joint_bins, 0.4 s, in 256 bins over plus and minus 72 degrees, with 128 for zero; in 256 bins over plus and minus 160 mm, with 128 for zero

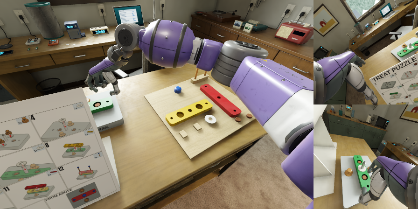R joints 112 34 -77 83 95 -59 0, 587 -32 126, -18 17 -97, 66 75 1, 31, tips 15 15 108, 16 78 108, 6 44 74, -10 40 65. L joints 143 81 -70 105 89 -95 23, 453 398 348, 0 0 -100, -100 0 0, 96, tips 15 12 123, 21 -106 124, 4 -106 125, -13 -107 122. Torso joints 358. Base. Head -27 45. Camera 179 -37 439, 62 -32 -71, -46 -89 0

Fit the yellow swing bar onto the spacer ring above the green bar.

128 128 128 128 128 128 128 227 127 108 141 132 148 141 127 167 168 128 128 128 128 128 128 128 128 128 128 255 128 128 128 128 128 128 128 128 128 128 128 128 128 128 128 128 128 128
